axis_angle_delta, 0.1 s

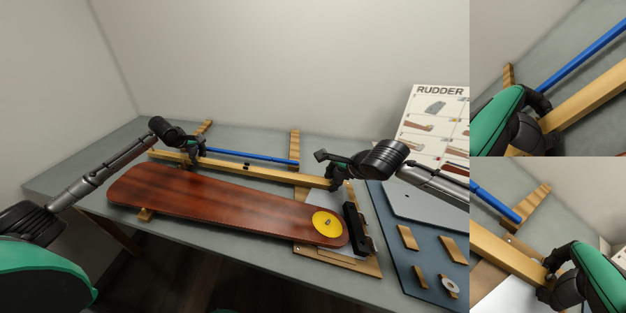R 547 -161 37, 0 0 -100, 100 -2 0, 25, tips 15 27 125, 24 67 125, 6 67 125, -10 43 56, -22 42 50. L 549 315 35, 0 0 -100, -100 2 0, 25, tips 15 -26 124, 23 -66 125, 6 -66 125, -10 -43 56, -22 -41 51. Base. Head 17 33. Camera 143 26 441, 73 25 -64, 29 -96 -4

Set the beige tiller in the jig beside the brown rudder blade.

right position: 0.0 0.1 -0.1; rotation: 0.18 -0.61 -0.77 0.1; gripper: 1.1; thumb: 0.0 0.1 0.0; index: 0.0 -0.1 0.0; middle: 0.0 -0.1 0.0; ring: 0.0 0.0 0.0; little: 0.0 0.0 0.0
left position: 0.0 0.0 -0.2; rotation: 0.15 0.58 -0.80 0.1; gripper: 1.1; thumb: 0.1 0.0 0.0; index: 0.0 0.1 0.0; middle: 0.0 0.1 0.0; ring: 0.0 0.0 0.0; little: 0.0 0.0 0.0
head: -0.1 0.0
